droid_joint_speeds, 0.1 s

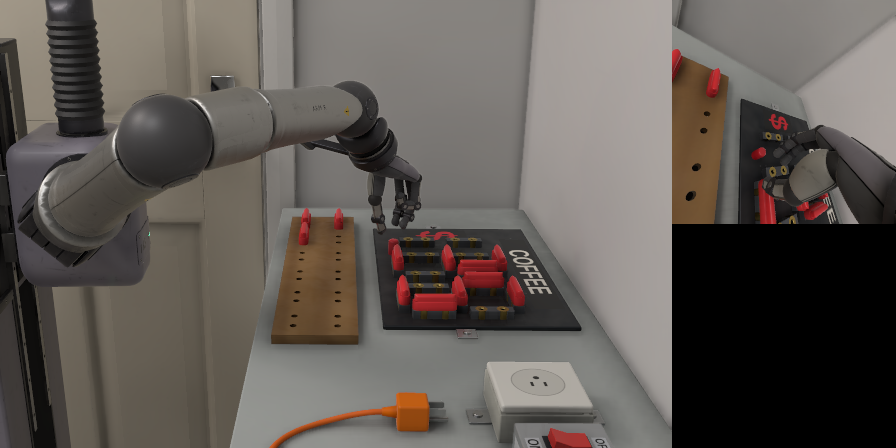R joints 136 47 59 111 -70 -49 15, 480 -52 52, 0 0 -100, 74 68 0, 25, tips 12 20 104, 20 58 105, 5 58 105, -8 34 55. Torso joints 601. Base. Camera 364 -1134 426, 3 94 -33, 100 -4 0

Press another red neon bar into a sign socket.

[0.65, -0.69, -0.05, 0.62, -0.42, -0.37, 2.51, 0.69, 0.000, 0.000, 0.000, 0.000, 0.000, 0.000, 0.000, 0.000, 0.000, 0.000, 0.000, 0.000, -0.005, 0.000, 0.000, 0.00]
